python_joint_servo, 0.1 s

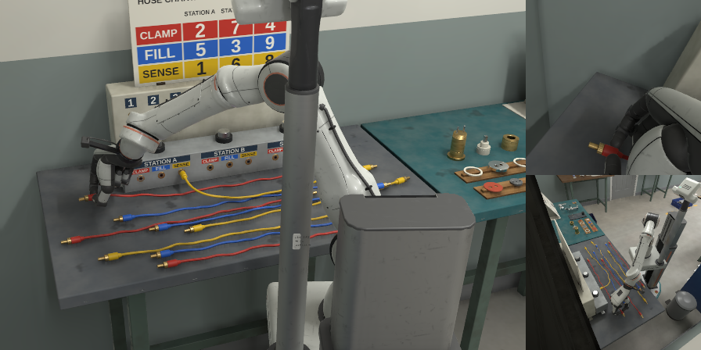R joints -58 24 100 -40 22 71, 442 604 32, -11 33 -94, 96 29 -1, 0, tips 24 52 153, 27 82 155, 9 64 89, -14 61 79, -31 59 73. Torso joints 451. Base. Camera -1028 272 926, 87 -5 -49, -5 -100 2
arm.servo_j([-1.012, 0.418, 1.746, -0.696, 0.384, 1.245])
arm.gripper.move(0.000)
arm.move_thumb(0.024, 0.052, 0.153)
arm.move_index(0.027, 0.082, 0.155)
arm.move_middle(0.009, 0.064, 0.089)
arm.move_ring(-0.014, 0.061, 0.079)
arm.move_little(-0.031, 0.059, 0.073)
torso.move(0.451)
base.move(0.000, 0.000, 0.000)

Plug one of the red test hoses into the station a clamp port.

arm.servo_j([-1.014, 0.325, 1.848, -0.764, 0.443, 1.365])
arm.gripper.move(0.001)
arm.move_thumb(0.027, 0.067, 0.146)
arm.move_index(0.029, 0.068, 0.148)
